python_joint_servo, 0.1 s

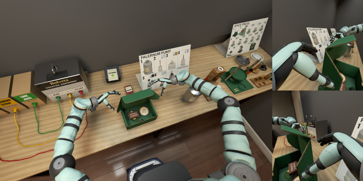R joints 86 54 -97 58 -11 70 115, 586 -145 1074, -39 73 -56, 77 59 23, 81, tips 13 -11 103, 18 90 104, 3 90 105. L joints 78 52 -77 60 -29 65 128, 586 120 1074, -39 -74 -55, -78 59 -23, 81, tips 13 11 103, 18 -89 104, 3 -89 106. Torso joints 289. Base. Camera 226 150 1797, 47 -20 -86, -33 -94 5
right.servo_j([1.508, 0.942, -1.699, 1.005, -0.192, 1.224, 2.000])
right.gripper.move(0.081)
right.move_thumb(0.013, -0.011, 0.103)
right.move_index(0.018, 0.090, 0.104)
right.move_middle(0.003, 0.090, 0.105)
left.servo_j([1.356, 0.914, -1.346, 1.050, -0.510, 1.141, 2.229])
left.gripper.move(0.081)
left.move_thumb(0.013, 0.011, 0.103)
left.move_index(0.018, -0.089, 0.104)
left.move_middle(0.003, -0.089, 0.106)
torso.move(0.289)
base.move(0.000, 0.000, 0.000)

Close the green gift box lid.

right.servo_j([1.511, 0.930, -1.704, 0.988, -0.191, 1.243, 2.022])
right.move_thumb(0.013, -0.011, 0.104)
left.servo_j([1.365, 0.904, -1.354, 1.034, -0.510, 1.153, 2.249])
left.move_thumb(0.013, 0.011, 0.104)
left.move_index(0.018, -0.090, 0.104)
